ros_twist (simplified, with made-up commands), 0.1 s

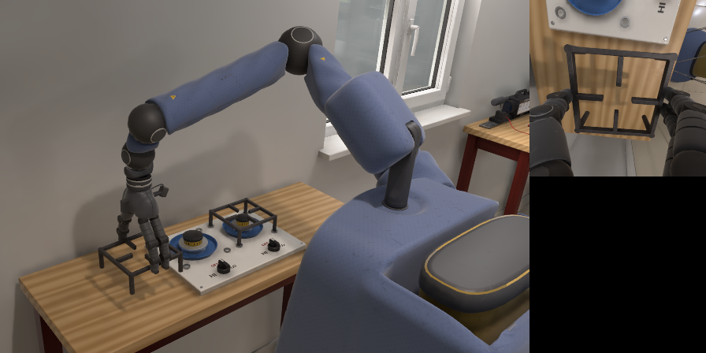R 673 147 114, 1 1 -100, -100 -7 -1, 146, tips 0 -85 177, 15 84 178, -15 83 179. Base. Camera -396 716 871, 67 -62 -41, -66 -75 6

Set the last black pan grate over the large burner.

twist: {linear: {x: 0.093, y: -0.256, z: 0.014}, angular: {x: 0.00, y: 0.00, z: 0.00}}
gripper: {position: 0.131}
thumb: {thumb_x: 0.000, thumb_y: 0.000, thumb_z: 0.000}
index: {index_x: 0.000, index_y: 0.000, index_z: 0.000}
middle: {middle_x: 0.000, middle_y: 0.000, middle_z: 0.000}
cmd_vel: {linear: {x: 0.000, y: 0.000}, angular: {z: 0.00}}
